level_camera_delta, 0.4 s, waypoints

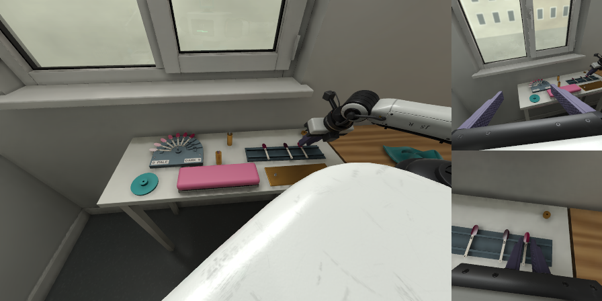R 331 419 469, -3 89 46, 100 0 5, 20. L -347 103 -34, 5 32 94, 100 -2 -4, 128. Base. Head -40 45. Camera 470, 0 71 71, 100 0 0

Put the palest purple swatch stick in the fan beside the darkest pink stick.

R499519499 L500500500 B500500500 E501500
